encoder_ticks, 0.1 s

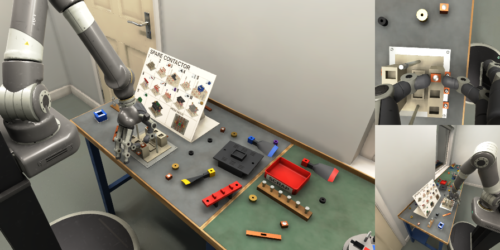R joints -43 35 -57 145 45 20 121, 365 -133 66, 1 -27 -96, -100 4 -2, 19, tips 0 -25 159, 30 96 176, 0 18 161, -30 96 175. Torso joints 717. Base. Camera -163 -877 831, 58 55 -60, 68 -74 -1
1560,2441,1398,3699,2555,2277,3426,19,0,-25,159,30,96,176,0,18,161,-30,96,175,717,0,0,2048

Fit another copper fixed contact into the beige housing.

1498,2432,1321,3701,2500,2322,3443,38,0,-32,158,30,114,166,0,29,161,-30,117,164,717,0,0,2048
